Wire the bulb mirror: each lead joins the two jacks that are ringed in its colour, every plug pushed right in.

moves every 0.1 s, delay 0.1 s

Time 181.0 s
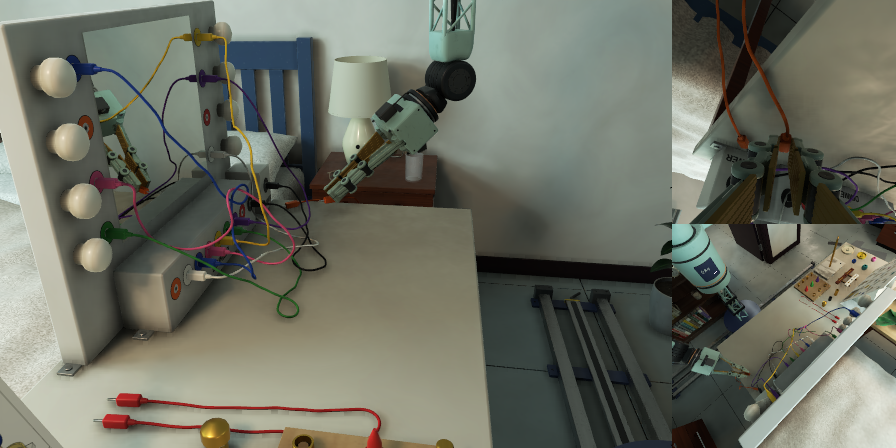C524 R504599532426565483523501403012e566426548

R524463469499515500500
R519469462499513500500
R513475454499509500500
R504483449500507501500
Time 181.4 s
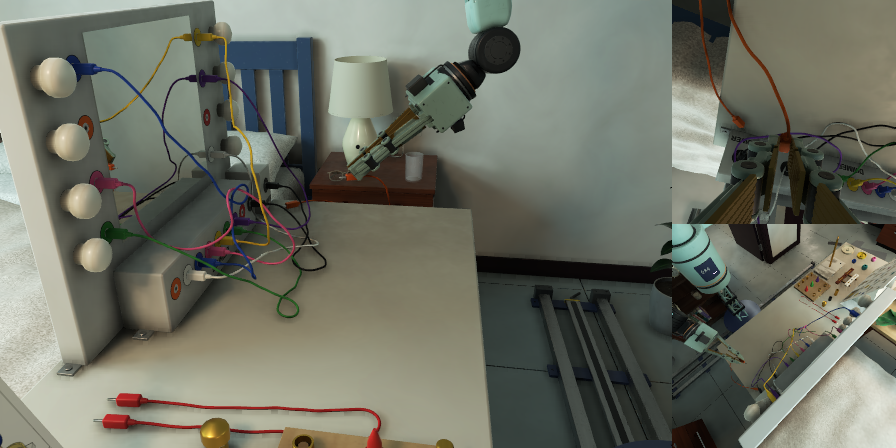C524 R513586519424565497505501400012e559414533

R499490446500506501500
R496495448500505501500
R495497452499505501500
R495498455499505501500
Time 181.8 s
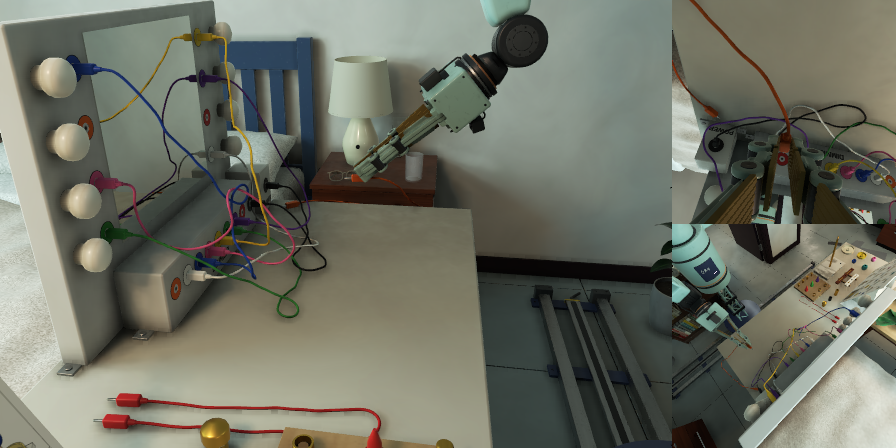C524 R513582497424565504496501400012e542415509

R495498457500505501500
R495498458501505501500
R494499457500505500500
R492500456500504500500
